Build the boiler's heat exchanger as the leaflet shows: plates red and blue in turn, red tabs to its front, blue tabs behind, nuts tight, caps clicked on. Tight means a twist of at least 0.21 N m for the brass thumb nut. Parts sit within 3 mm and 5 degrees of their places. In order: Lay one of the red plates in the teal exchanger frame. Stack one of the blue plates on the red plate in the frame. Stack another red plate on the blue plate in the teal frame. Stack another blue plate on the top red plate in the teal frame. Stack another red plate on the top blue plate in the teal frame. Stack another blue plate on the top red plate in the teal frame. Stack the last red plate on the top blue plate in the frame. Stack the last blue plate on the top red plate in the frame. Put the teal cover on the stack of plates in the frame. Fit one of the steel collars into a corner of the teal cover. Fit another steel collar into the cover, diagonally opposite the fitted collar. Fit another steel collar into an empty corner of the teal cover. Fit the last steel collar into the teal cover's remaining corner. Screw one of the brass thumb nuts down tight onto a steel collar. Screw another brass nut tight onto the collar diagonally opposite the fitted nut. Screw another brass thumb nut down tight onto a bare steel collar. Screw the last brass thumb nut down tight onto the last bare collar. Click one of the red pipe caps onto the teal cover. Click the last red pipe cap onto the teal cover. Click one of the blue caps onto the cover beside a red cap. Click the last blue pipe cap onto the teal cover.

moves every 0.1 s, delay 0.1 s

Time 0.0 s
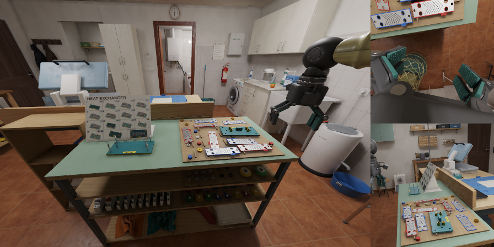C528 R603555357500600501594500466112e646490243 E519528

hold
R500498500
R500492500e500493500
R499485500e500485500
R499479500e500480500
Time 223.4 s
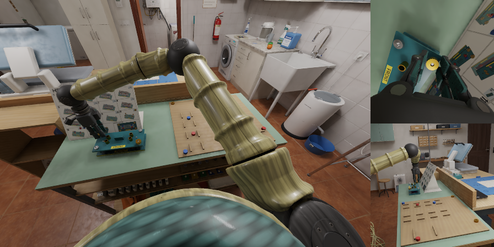C546 R386628362500600500454500589031e501536369 E481546

R500500500499450500500e503515506
R500500500499449500500e504516506
R500501500500450500500e503514505
R500500499500450500500
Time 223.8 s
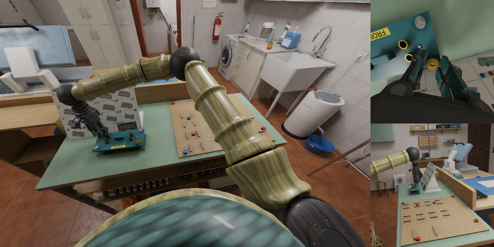C546 R386628362500600500405500531031e503543372 E481546

R500500499500449500500e502512504
R500500499500454500500
R500500501500474500500
R500499500500492500500
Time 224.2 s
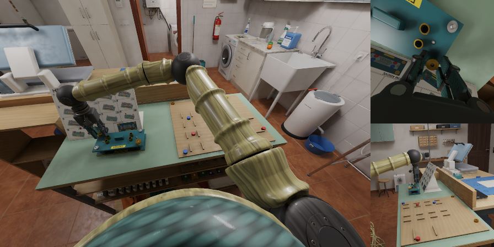C546 R386629362500600500407500463031e503548373 E481546

hold
hold
R500500500500522500488e501500500
R500500500500544500500
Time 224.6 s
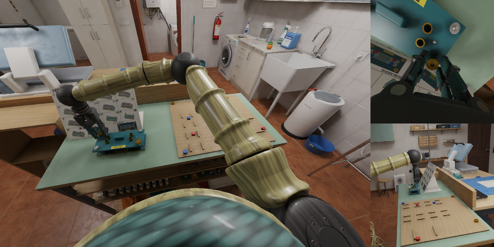C546 R386628362500600500406500465031e504547373 E481546

R500500500500551500500e498488496
R500500500501552500500e498488496
R500500500501552500500
R500500500500552500500e497486495
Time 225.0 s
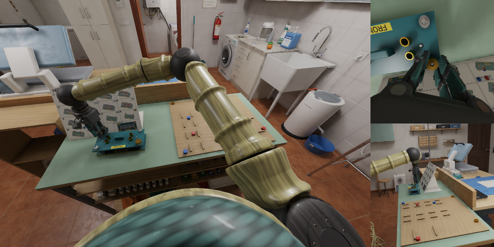C546 R386628362500600500408500540023e503544372 E481546

R500500500500542499500
R500500500500528499500e497492496
R500500500500520500500
R500500500500519500500e499496498
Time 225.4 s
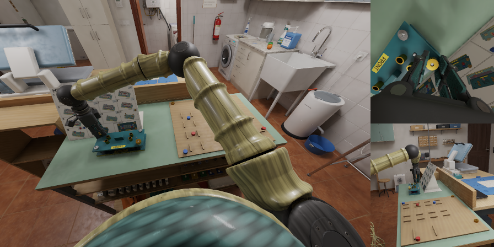C545 R386629362500600500442500581024e502539370 E481546

R500500500500494500500
hold
hold
hold
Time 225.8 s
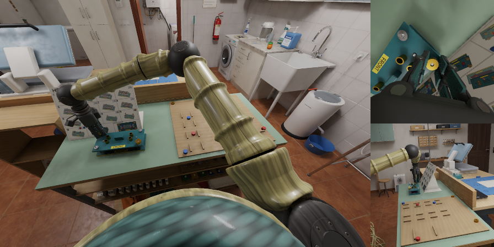C546 R386628362500600500440500580024e502538370 E481546

hold
R500500500500505500500
R500500500500511500500
R500500500500514500500e499497499
R500500500500514500500
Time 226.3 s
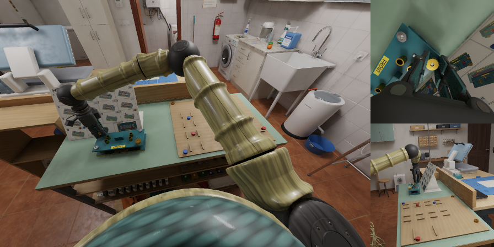C546 R386628362500600500445500584024e502537369 E481546

R500500500500496500500
hold
hold
hold
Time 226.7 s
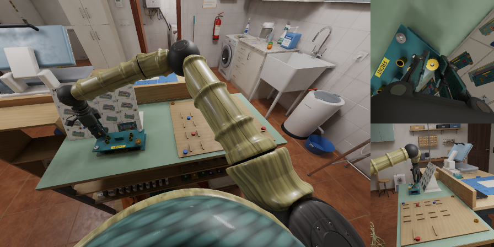C546 R386629362500600500446500584024e502537369 E481546

hold
R500500500500500500510
R500500500500500500509
hold
hold
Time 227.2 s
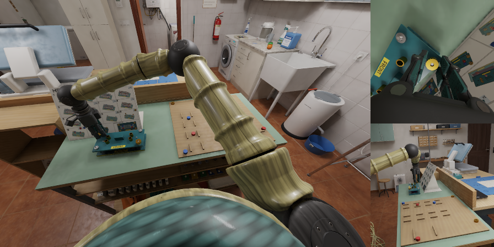C546 R386629362500600500446500584034e502537369 E481546

R500496500
R500489500
R505482501500501500503
R518480503e520488504
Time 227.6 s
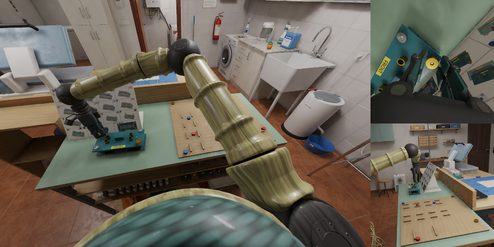C546 R386627362500600499446500584033e502536369 E481546

R533483508500501500507e534488509
R547491512500502500500e545489512
R555497515500503500500e553491513
R558500518500503500500e555492511
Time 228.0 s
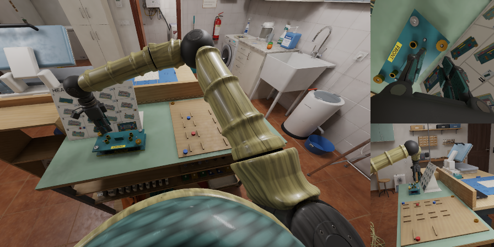C546 R399620365499600500448500586042e516530372 E481546

R557500520499503499500e554495509
R555499523499503499500e553497507
R553500527500503499500e551499505
R551501532500504499500e549501503
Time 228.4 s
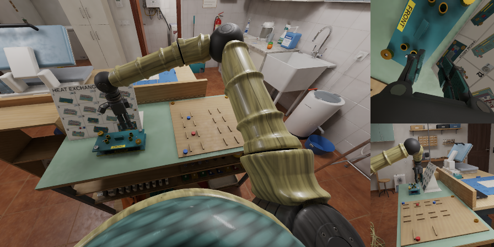C546 R424619374499600500452500588042e540527376 E481546

R548500536500504499500e546503502
R544500539500504499500e542505501
R540500543500504499500e536506500
R537500546500504500500e531506499
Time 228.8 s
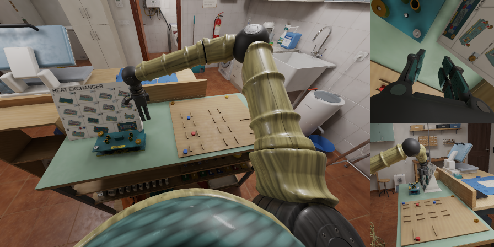C546 R445620390499600500458500591042e561529378 E481546

R534500548500504500500e526508500
R531500551500504499500e518510501
R528500552500504499500e513509501
R525500553500504500500e509508501
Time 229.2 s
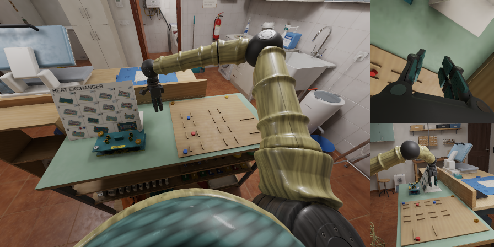C545 R460620411499600500463500593042e573533378 E481546

R523499554501504500500e504509502
R522499555501504500500e499511504
R520503553501503499500e495513505
R517509547501503499500
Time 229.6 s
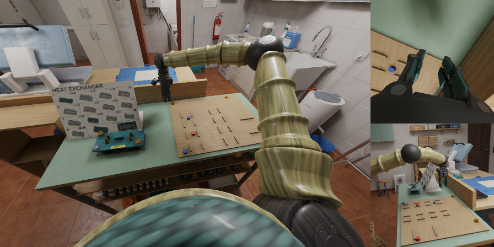C546 R471619435499600499469501595042e575537379 E481546

R512514536501502500500
R507517520
R502515508
hold
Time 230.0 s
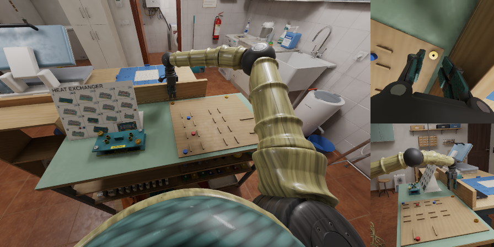C546 R478625451500600499472501596042e572543380 E481546

R498501499
hold
hold
hold
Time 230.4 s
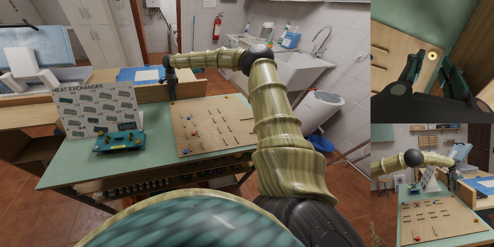C546 R478627452500600500472500596042e572543381 E481546

hold
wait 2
R499508500500500500497
R499517500500500500493e499511503
R499526500e499513503
